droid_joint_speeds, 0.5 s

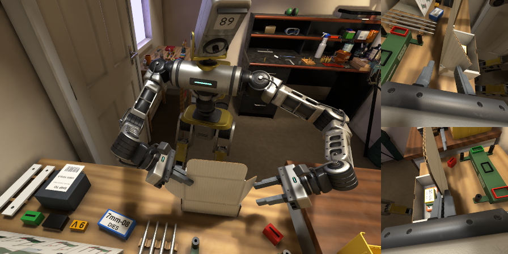R joints 58 7 -34 73 85 -89 127, 501 58 179, -14 81 -57, 98 18 1, 2. L joints 52 70 -50 91 -51 71 -72, 460 269 146, 14 -81 -57, -99 -17 0, 44. Torso joints 381. Base. Camera 826 149 641, -76 -21 -61, -28 96 2

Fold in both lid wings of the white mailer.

[0.00, 0.00, 0.00, 0.00, 0.00, 0.00, 0.00, 1.00, 0.03, -0.14, -0.06, 0.19, -0.18, -0.21, 0.26, 0.67, 0.000, 0.000, 0.000, 0.000]
